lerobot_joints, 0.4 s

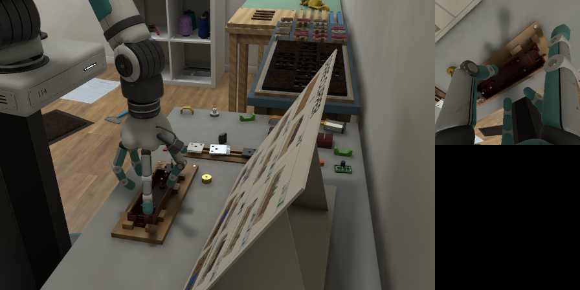R joints 16 23 125 0 32 156, 465 -117 871, 0 0 -100, -99 -12 0, 66, tips 0 -41 147, 104 -33 137, 24 33 147, -24 33 147, -109 -35 133. Torso joints 670. Base. Camera 842 -751 1364, -30 81 -50, 94 34 0
{"j1.pos": 16.3, "j2.pos": 23.3, "j3.pos": 125.0, "j4.pos": 0.4, "j5.pos": 31.8, "j6.pos": 156.4, "grip.pos": 42, "thumb_x.pos": 0.0, "thumb_y.pos": -40.6, "thumb_z.pos": 146.6, "index_x.pos": 103.7, "index_y.pos": -33.5, "index_z.pos": 137.2, "middle_x.pos": 24.5, "middle_y.pos": 33.3, "middle_z.pos": 146.6, "ring_x.pos": -23.7, "ring_y.pos": 33.0, "ring_z.pos": 146.5, "little_x.pos": -109.0, "little_y.pos": -35.4, "little_z.pos": 132.8, "t1.pos": 670.5, "forward.pos": 0.0, "left.pos": 0.0, "turn_left.pos": 0.0}

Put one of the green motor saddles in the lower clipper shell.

{"j1.pos": 16.3, "j2.pos": 22.4, "j3.pos": 124.9, "j4.pos": 0.4, "j5.pos": 32.9, "j6.pos": 156.5, "grip.pos": 42, "thumb_x.pos": 0.0, "thumb_y.pos": -41.6, "thumb_z.pos": 146.7, "index_x.pos": 112.6, "index_y.pos": -37.0, "index_z.pos": 129.3, "middle_x.pos": 24.6, "middle_y.pos": 33.6, "middle_z.pos": 146.5, "ring_x.pos": -23.6, "ring_y.pos": 32.6, "ring_z.pos": 146.5, "little_x.pos": -112.4, "little_y.pos": -36.3, "little_z.pos": 129.6, "t1.pos": 670.4, "forward.pos": -0.3, "left.pos": 0.2, "turn_left.pos": 0.0}
